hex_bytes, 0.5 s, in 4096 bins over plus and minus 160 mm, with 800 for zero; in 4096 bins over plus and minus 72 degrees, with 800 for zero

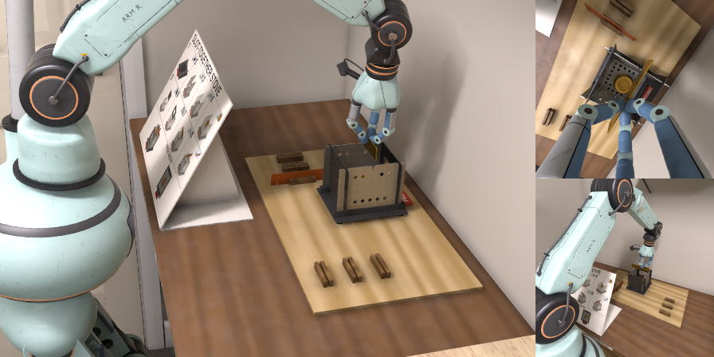R 211 701 1350, -5 99 16, 97 1 24, 0, tips 0 -8 147, 5 4 146, -6 4 145. Base. Camera 1697, 1 51 86, 100 -1 0

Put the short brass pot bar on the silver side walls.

80080D877800800800FB8800800800800800800800800800800800800
